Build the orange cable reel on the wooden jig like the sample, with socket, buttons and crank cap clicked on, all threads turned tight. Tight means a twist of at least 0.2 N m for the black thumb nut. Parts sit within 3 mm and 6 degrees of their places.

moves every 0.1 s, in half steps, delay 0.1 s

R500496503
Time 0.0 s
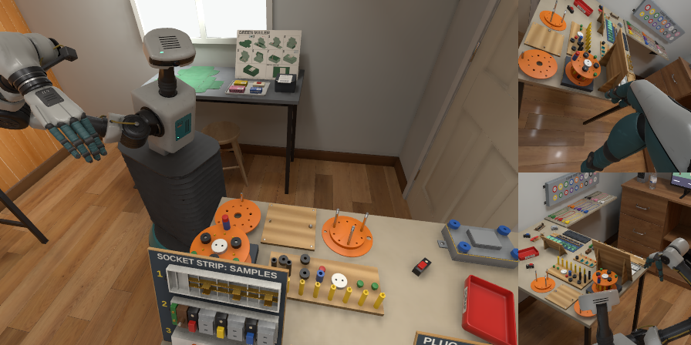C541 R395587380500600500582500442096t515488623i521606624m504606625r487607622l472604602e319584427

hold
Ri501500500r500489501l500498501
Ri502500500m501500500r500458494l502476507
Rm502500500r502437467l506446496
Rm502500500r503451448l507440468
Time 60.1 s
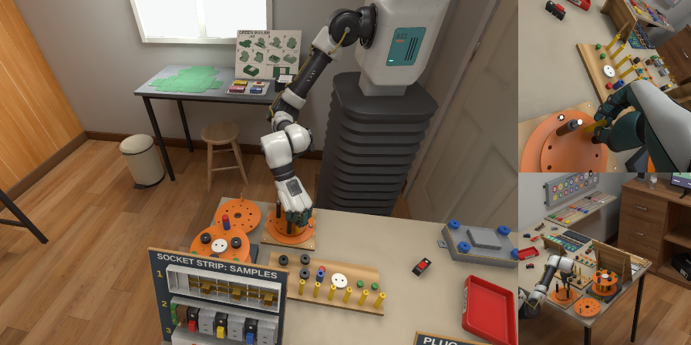C541 R523651372500600500547501412003t515537624i524555625m506555626r490542558l479541553e519620469

Rt501505499m500497499
R503494500t500502499i499499499m500499499
Rt500499500i500501500m500501500
Rt500498500i500503500m500503500
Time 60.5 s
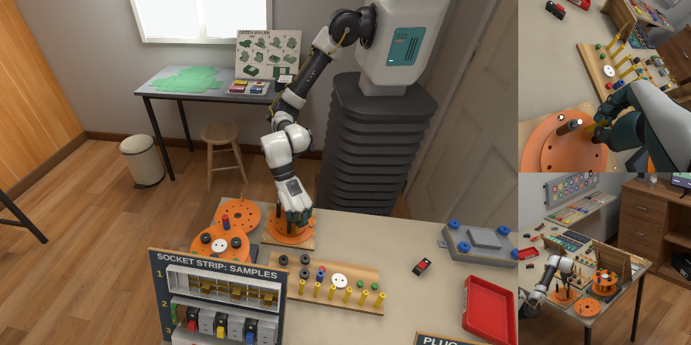C541 R523651372500600500547501412004t515536624i524555625m506555626r490542559l478541553e519620469

Rt500496500i500504500m500504500
hold
Rt500498500i500503500m500504500r500499501l500500501
R501494502r500498503l500498503
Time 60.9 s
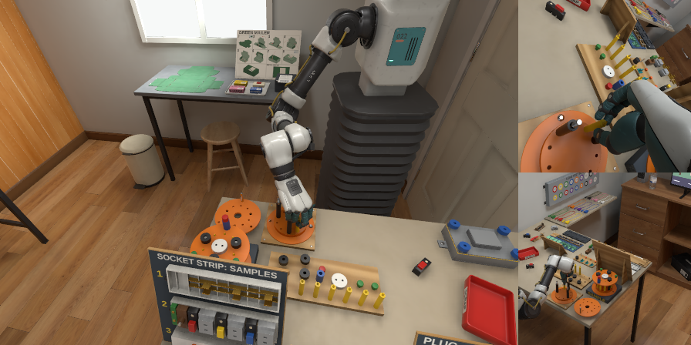C541 R523651372500600500547501412012t515532624i524559625m506560626r490542559l478541553e519620469

R503478500i500502500r500498504l500499504
R502460496r500498503l501499504
R499448473500502500500r500500502
R497448447500506500500r500500502l500500502
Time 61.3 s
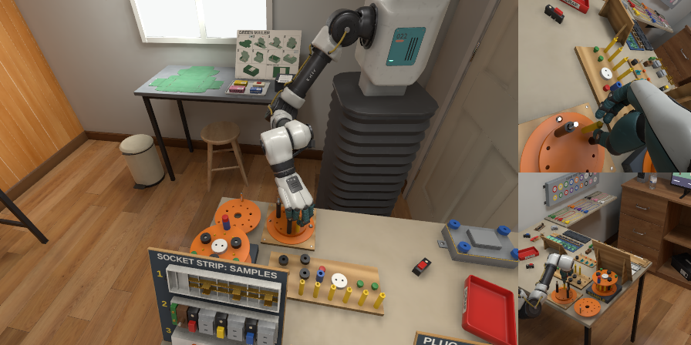C541 R523646372500600500547501412015t515532624i524561625m506562626r490540563l479539558e518618466

R496462422500508500500r500500502
R494478406500508500500r500500502l500500501
R495494401500508500500
R495506401498508501500
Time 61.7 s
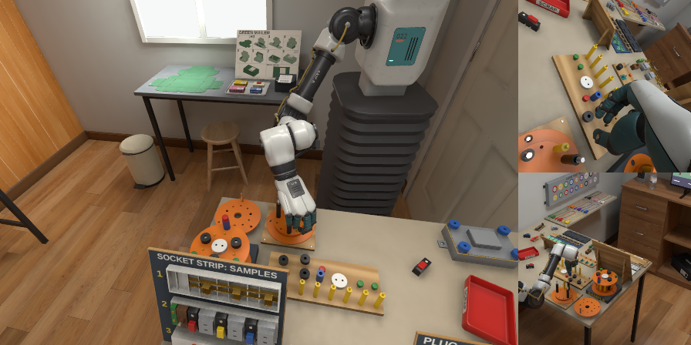C541 R521639354501600501542500409015t515532624i524561625m506562626r490540565l478539559e529617444

R494518406498508501500
R495524414498510501500
R494524429498508501500
R496518448497506502500
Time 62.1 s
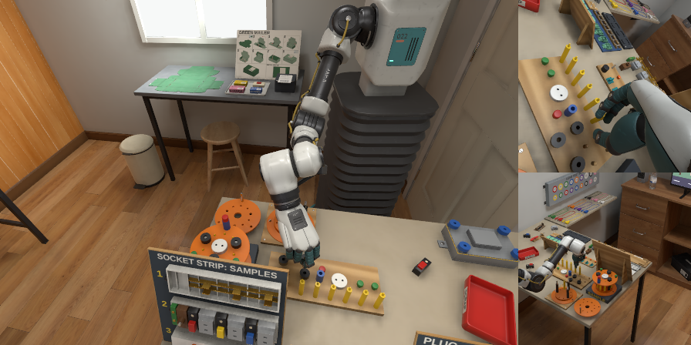C541 R521644334501600501536501407015t515532624i524561625m506562626r490540566l479539559e538609427

R497512467
R499508478
R502502489
R502498496
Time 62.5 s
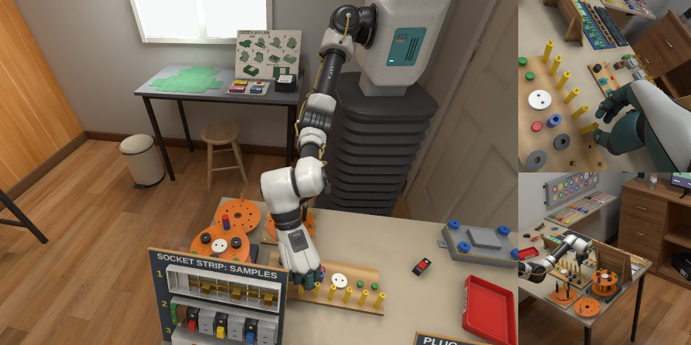C541 R520647327501600500535500406015t515532624i524561625m506562626r490540566l479539559e540605422

hold
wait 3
R501496504
hold
hold
